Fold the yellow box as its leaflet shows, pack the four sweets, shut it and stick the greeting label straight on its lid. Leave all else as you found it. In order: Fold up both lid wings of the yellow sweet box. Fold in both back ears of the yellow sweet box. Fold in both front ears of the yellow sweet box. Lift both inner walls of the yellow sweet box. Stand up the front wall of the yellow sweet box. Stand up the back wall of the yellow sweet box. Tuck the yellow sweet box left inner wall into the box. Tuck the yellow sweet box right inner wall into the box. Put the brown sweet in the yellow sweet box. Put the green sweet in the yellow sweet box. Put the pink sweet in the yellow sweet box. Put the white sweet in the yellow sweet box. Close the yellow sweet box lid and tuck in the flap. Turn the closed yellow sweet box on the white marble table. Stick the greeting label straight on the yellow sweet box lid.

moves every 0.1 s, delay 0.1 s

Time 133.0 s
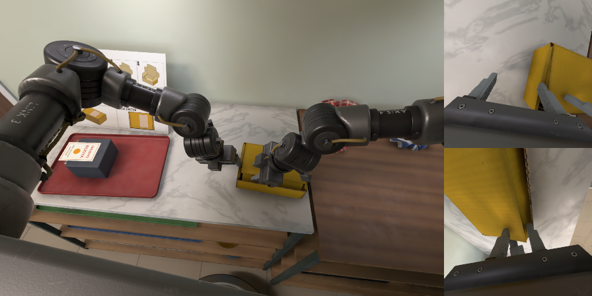C552 R523649338469591528482523404036e602562310 L500655350528591531596477482085e427564343 E511553

R500507501479500504500
R500505501479500504500
R500504500480500504500
R500503501487500503500
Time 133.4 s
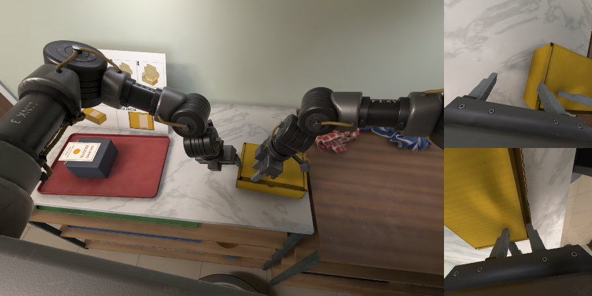C552 R523651337466594502481495402036e598562311 L500655349528591531596477482085e426564342 E511553

hold
R500502501499500500500
hold
hold
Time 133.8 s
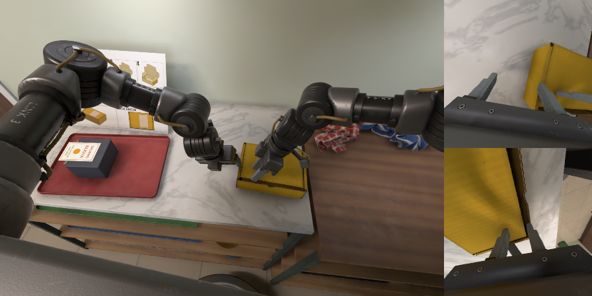C552 R523651337464593494481486403036e597563312 L500655350528591531596477482085e426564343 E511553

R500491500 L497500499
R503482502501500500464e504483500 L496489497499500505460
R517483515506501497500 L499478494496494502460
R534491529511503493500 L503471490493485499460
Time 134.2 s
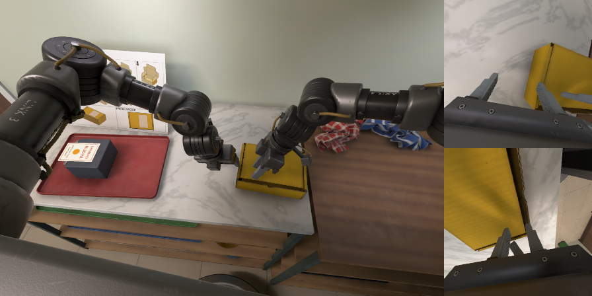C553 R523647337464593495481487403025e597561311 L499653348526592530596479482074e427563342 E511553

R545498538514504491500 L507479485488477496460
R548499541515504491500 L512491483486473495460
R549501542515503490500 L515499482485470495462e519500501
R548500543516502490500 L516500482485469496500
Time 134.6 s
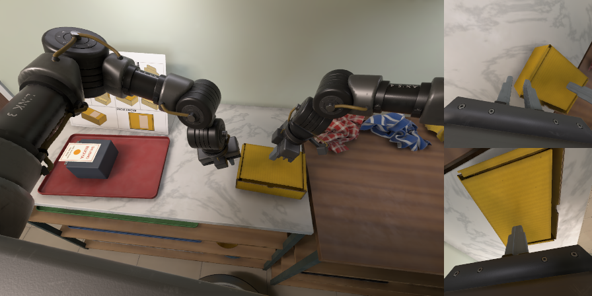C552 R540647352475596513476507403000e602556310 L502646343523595523595473515016e430558343 E511553

R548501542516502490500e511494495 L515499482485469496500
R545505538515502490500 L515499481485468496500
R532523526511502493500 L515500481486469497500
R518540514507501496500 L515500481486469498500
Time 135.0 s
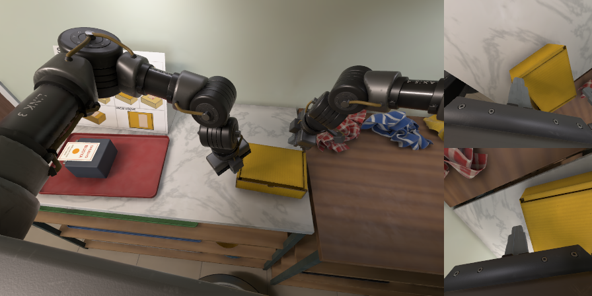C552 R558646367488594533476529407000e606552308 L508645336521597513578475558000e437558343 E511553

R507537504 L515501481486468499500
L515501481486468500500e517503498
L515502481487468501500e520496498
L513507482488470501500e520500497
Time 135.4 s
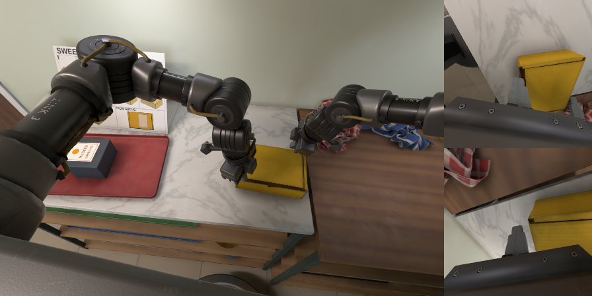C553 R561657369490593536476533409000e606561307 L514645328519598503546489588000e444562342 E511553

R499501498 L511524487490477501500e514517496
R500501498 L507539496494485501500
R504502489499500500500 L499535511
R507502477497500500500 L492517523502497499500
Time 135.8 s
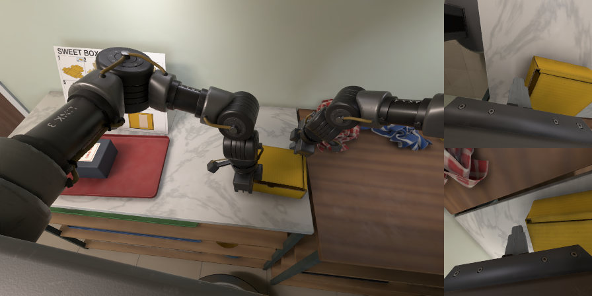C552 R561657369490593537476533409000e606561307 L518655325517599497520500598000e450566341 E511553

R511502467495499501500 L485503530504499499500
R511502463494499501500e519494489 L482500531506499499500e476500503
R508501462493499501500 L483500533506499499500
R503502463492498501500 L486501534507499498500
